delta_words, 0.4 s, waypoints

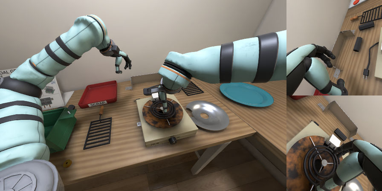R 57 291 293, 1 99 -10, -4 10 99, 76, tips 13 -5 105, 18 84 105, 3 84 105. L -110 196 440, 0 100 0, -43 0 -90, 47, tips 13 -9 91, 18 -79 103, 4 -60 95. Base. Head 26 28. Camera 441, -6 63 77, 100 9 0

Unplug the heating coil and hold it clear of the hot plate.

R down 1 close 1t500500500i500500500m500500500 L tipaway 0 open 18t500500500i501485499m500477508 B500500500
